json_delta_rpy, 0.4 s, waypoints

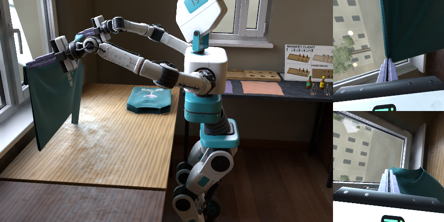R 725 -106 1279, 89 -34 -30, -32 0 -95, 4. L 723 512 1279, 95 7 -32, -32 0 -95, 3. Base. Camera 83 1753 1651, 8 -92 -39, -100 -10 2

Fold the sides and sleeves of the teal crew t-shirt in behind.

{"right": {"position": {"x": -34.0, "y": -1.2, "z": -37.7}, "rotation": {"roll": 0.0, "pitch": 5.0, "yaw": -0.2}, "grip": 0.02}, "left": {"position": {"x": -34.8, "y": -0.3, "z": -37.0}, "rotation": {"roll": -0.1, "pitch": 5.3, "yaw": -0.8}, "grip": 0.02}}
